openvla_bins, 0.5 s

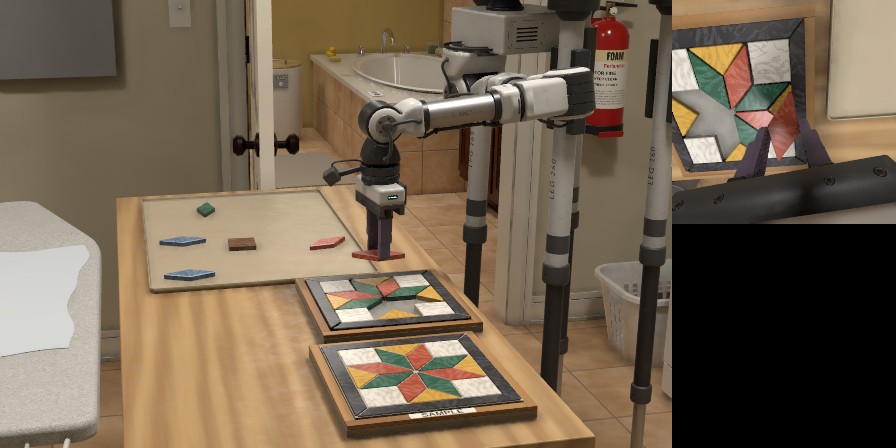R 75 41 1807, 0 95 30, -35 -28 89, 37. Base. Camera 655, 0 -96 -29

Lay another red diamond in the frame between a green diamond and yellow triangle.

167 165 75 128 151 134 71 128 128 128
